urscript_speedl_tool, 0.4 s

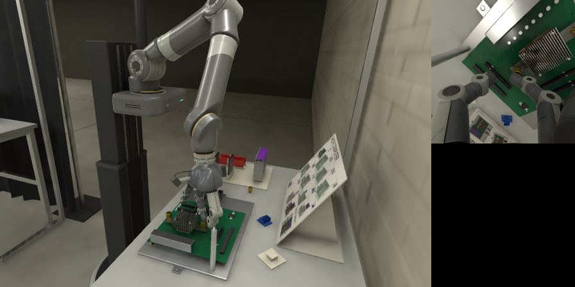R -7 473 650, 7 99 -12, -45 14 88, 24, tips 0 -25 176, 30 124 157, 0 22 177, -30 124 157. Base. Camera 566, 1 34 94, 100 -3 0

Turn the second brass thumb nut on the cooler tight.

speedl(in_tool([0.036, 0.012, -0.001, -0.01, 0.23, 1.63]), a=5)
rq_move(185)
set_thumb([0.000, 0.000, 0.000])
set_index([0.000, 0.000, 0.000])
set_middle([0.000, 0.005, 0.002])
set_ring([0.000, 0.000, 0.000])
set_base([0.000, 0.000, 0.000])
